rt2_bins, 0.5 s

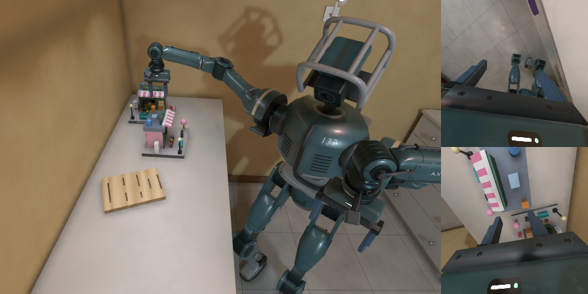R 162 -744 1016, 0 0 -100, 68 -73 0, 54. L 360 211 1110, 0 0 -100, 0 -100 0, 110. Base. Camera 855 251 1624, -61 -51 -60, -68 73 7

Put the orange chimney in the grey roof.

0 75 181 144 128 128 128 93 128 128 128 128 128 128 0 128 128 128
